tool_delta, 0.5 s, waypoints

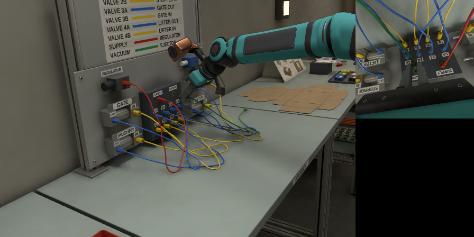R 8 299 1178, -60 68 43, -59 -1 -81, 14. Camera 472, -2 31 95, 100 7 0

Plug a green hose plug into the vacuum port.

R482495510500500500486
